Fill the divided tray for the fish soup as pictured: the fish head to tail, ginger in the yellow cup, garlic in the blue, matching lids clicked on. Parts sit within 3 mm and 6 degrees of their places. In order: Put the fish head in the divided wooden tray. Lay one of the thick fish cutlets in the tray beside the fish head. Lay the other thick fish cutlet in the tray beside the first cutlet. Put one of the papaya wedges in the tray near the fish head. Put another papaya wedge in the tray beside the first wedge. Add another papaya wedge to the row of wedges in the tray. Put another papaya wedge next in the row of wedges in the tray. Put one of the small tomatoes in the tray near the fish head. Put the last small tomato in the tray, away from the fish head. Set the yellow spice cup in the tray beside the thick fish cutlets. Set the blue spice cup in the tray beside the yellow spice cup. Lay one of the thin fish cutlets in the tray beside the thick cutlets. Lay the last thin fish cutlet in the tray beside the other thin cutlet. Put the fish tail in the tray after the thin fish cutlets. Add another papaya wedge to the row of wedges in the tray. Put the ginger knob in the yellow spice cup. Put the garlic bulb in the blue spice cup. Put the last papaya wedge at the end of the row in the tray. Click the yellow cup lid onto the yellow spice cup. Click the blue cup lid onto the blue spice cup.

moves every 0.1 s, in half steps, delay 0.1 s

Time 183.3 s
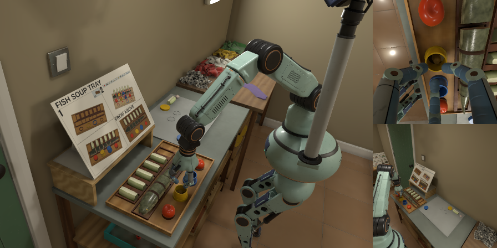C534 R517698440500600501451499587028t500478647i519511646m481511647e573581477

B500486500
B500479500
B500473500
B500469500
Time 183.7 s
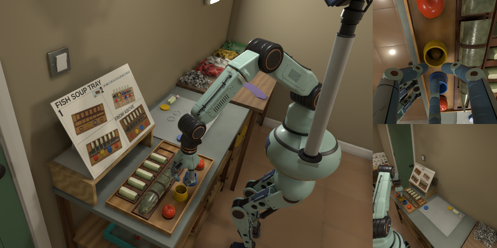C534 R519698444500600501451499587028t500478647i519511646m481511647e575581482

B499468500
B499467500
B500469500
B500473500
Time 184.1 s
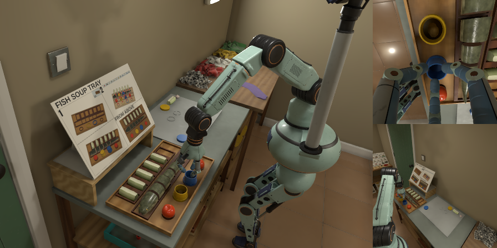C534 R525698457500600501451499587028t500478647i519511646m481511647e581581494

B500478500
B500484500
B500491500
hold
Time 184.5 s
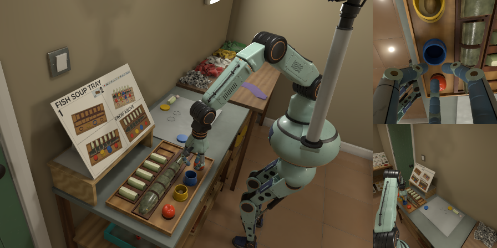C534 R529698467500600501451499587028t500478647i519511646m481511647e585581504

hold
hold
hold
hold
